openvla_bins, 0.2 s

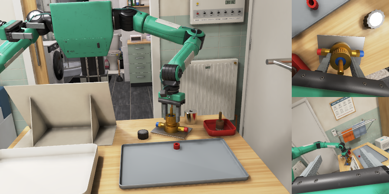R -432 -261 1057, 100 4 -3, -5 53 -85, 110. L 116 94 1205, 4 95 31, -80 -15 57, 52. Base. Camera 551, -4 -94 -32

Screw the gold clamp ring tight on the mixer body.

128 128 128 128 128 128 255 128 128 128 129 128 128 96 128 128 128
